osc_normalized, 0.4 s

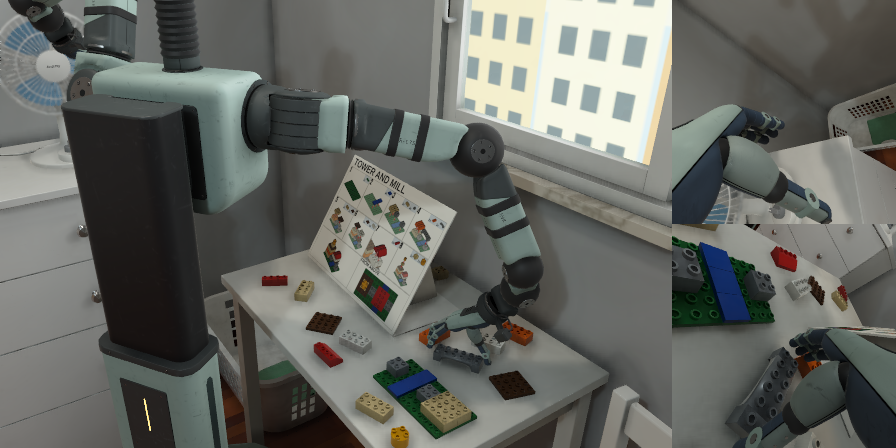R 205 -481 25, 0 1 -100, 8 100 1, 81, tips 13 -20 99, 18 98 99, 3 99 100, -10 100 97. L 276 427 466, 0 0 -100, -100 0 0, 81, tips 13 10 103, 18 -89 104, 3 -90 105, -11 -90 102. Base. Camera -792 -671 792, 82 38 -43, 41 -91 -1

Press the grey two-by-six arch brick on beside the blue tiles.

[0.001, 0.000, -0.027, 0.000, 0.000, 0.000, -1.00, 0.000, 0.000, 0.000, 0.000, 0.000, 0.000, 0.000, 0.000, 0.000, 0.000, 0.000, 0.000, 0.000, 0.000, 0.000, 0.000, 0.000, 0.000, -1.00, 0.000, 0.000, 0.000, 0.000, 0.000, 0.000, 0.000, 0.000, 0.000, 0.000, 0.000, 0.000, 0.000, 0.000, 0.000]
